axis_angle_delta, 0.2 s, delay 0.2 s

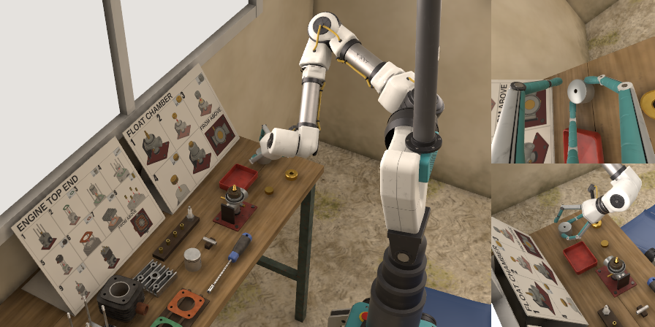R 538 -264 39, 43 -59 -68, -40 55 -73, 54, tips 0 -32 199, 30 16 200, -30 16 199. Camera -106 1427 1544, 29 -70 -65, -93 -38 -1

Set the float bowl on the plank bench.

position: 0.0 0.1 -0.2; rotation: 0.79 -0.06 0.62 0.1; gripper: 4.0; thumb: 0.0 -0.2 0.0; index: -1.1 -0.1 -0.2; middle: 1.0 -0.2 -0.1
